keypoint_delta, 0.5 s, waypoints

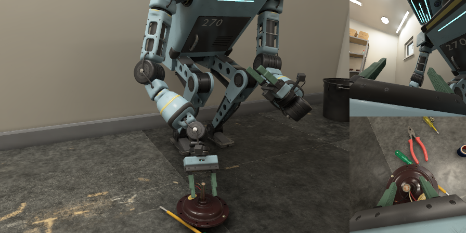R 97 523 766, 8 81 -59, -99 0 -13, 61. L 278 142 934, -76 -64 8, -3 17 99, 110. Camera 624, 0 32 95, 100 0 0

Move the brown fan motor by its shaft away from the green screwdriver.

R500500500462500494537499504 L501499499499503502498502502
